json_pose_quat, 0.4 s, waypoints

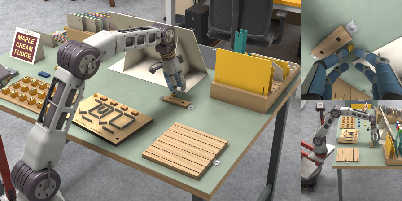R 953 135 878, 24 -4 -97, 16 99 0, 15, tips 19 -15 147, 18 15 147, -18 16 146, -18 -15 146. Base. Camera 124 -1143 1758, 41 74 -53, 87 -50 -3
{"arm": {"position": [0.953, 0.135, 0.878], "rotation": [0.123, 0.079, 0.989, -0.012], "gripper": 0.015, "thumb": [0.019, -0.015, 0.147], "index": [0.018, 0.015, 0.147], "middle": [-0.018, 0.016, 0.146], "ring": [-0.018, -0.015, 0.146]}, "base": [0.000, 0.000, 0.000]}

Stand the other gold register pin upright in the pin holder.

{"arm": {"position": [0.959, 0.132, 0.872], "rotation": [0.128, 0.080, 0.988, -0.012], "thumb": [0.018, -0.015, 0.147], "index": [0.018, 0.016, 0.146]}}
